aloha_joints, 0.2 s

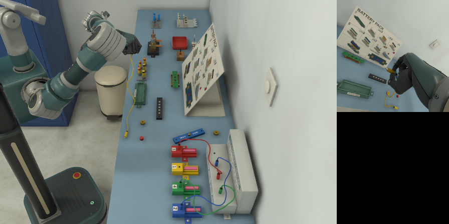R joints 138 21 -111 114 -94 103 -58, 486 -60 269, 20 -18 -96, 72 -64 27, 0, tips 19 38 105, 19 57 108, 6 45 63, -10 42 56, -22 42 51. Torso joints 571. Base. Camera -52 -1110 1040, 41 59 -69, 83 -56 1
[2.403, 0.364, -1.940, 1.998, -1.635, 1.792, -1.007, 0.00, 0.019, 0.038, 0.105, 0.019, 0.057, 0.108, 0.006, 0.045, 0.063, -0.010, 0.042, 0.056, -0.022, 0.042, 0.051, 0.571, 0.000, 0.000, 0.000]

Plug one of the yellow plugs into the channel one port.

[2.478, 0.483, -1.921, 2.044, -1.650, 1.812, -1.134, 0.00, 0.022, 0.063, 0.086, 0.026, 0.029, 0.083, 0.006, 0.045, 0.063, -0.011, 0.043, 0.056, -0.022, 0.042, 0.051, 0.571, 0.000, 0.000, 0.000]
